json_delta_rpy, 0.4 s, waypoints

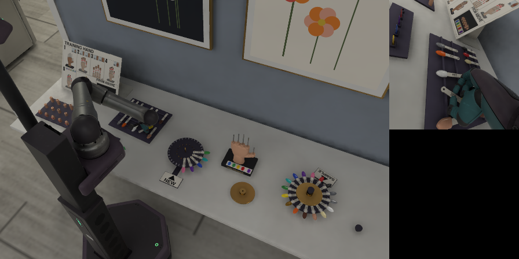R 423 88 15, 0 0 -100, 43 90 0, 1, tips 18 35 106, 19 56 108, 7 44 69, -10 40 62, -21 40 55. Base. Camera -384 -880 1501, 50 39 -78, 57 -82 -4

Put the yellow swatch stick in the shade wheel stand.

{"arm": {"position": {"x": 0.0, "y": 0.2, "z": 16.8}, "grip": 0.00, "thumb": {"thumb_x": 0.7, "thumb_y": 4.6, "thumb_z": -2.2}, "index": {"index_x": 0.2, "index_y": -4.0, "index_z": -2.0}, "middle": {"middle_x": 0.0, "middle_y": 0.0, "middle_z": -4.8}, "ring": {"ring_x": 0.1, "ring_y": 0.8, "ring_z": -4.4}, "little": {"little_x": -0.4, "little_y": 0.8, "little_z": -3.1}}}
